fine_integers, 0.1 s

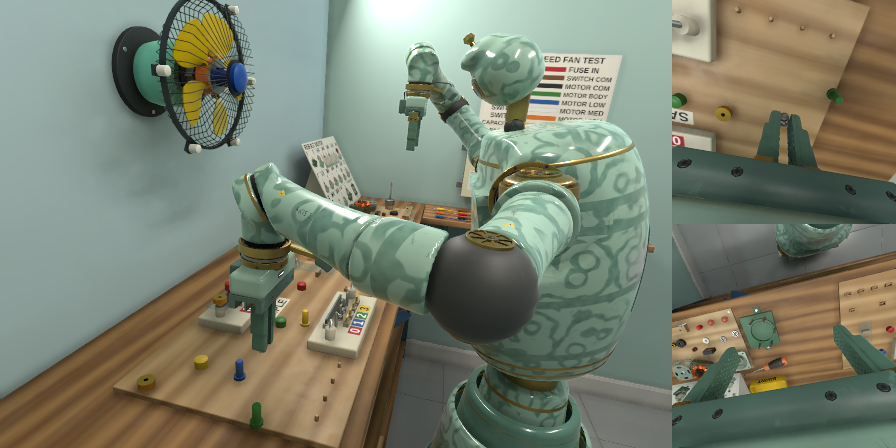R 333 -250 322, 0 0 -100, 0 100 0, 110. L 466 405 90, 2 0 -100, 1 100 0, 10. Base. Camera 250 873 426, 23 -93 -30, -96 -26 6
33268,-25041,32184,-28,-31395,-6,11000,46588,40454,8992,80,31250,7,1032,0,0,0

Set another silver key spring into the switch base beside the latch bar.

33277,-25041,32182,-27,-31403,-13,11000,44763,36260,9542,82,31315,-66,39,-4,6,3
